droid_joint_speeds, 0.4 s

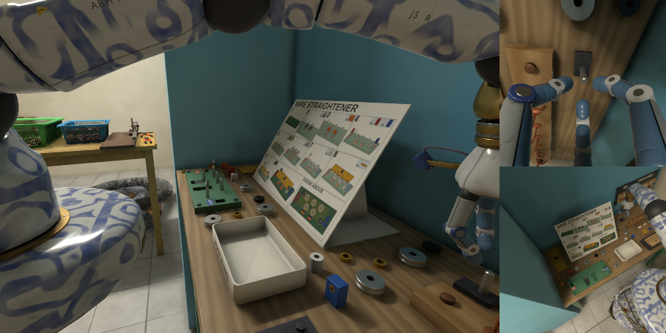R joints 4 63 -33 53 31 63 -11, 681 -212 78, 12 -7 -99, 93 -34 14, 28, tips 0 -22 147, 19 11 147, -19 11 147. Torso joints 534. Base. Camera 281 -360 280, 32 90 -29, 94 -33 1

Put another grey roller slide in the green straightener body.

[0.03, 0.13, 0.06, -0.04, 0.02, -0.12, -0.06, 0.81, 0.000, 0.000, 0.000, 0.000, 0.000, 0.000, 0.000, 0.000, 0.000, 0.000, 0.000, 0.000, 0.000]
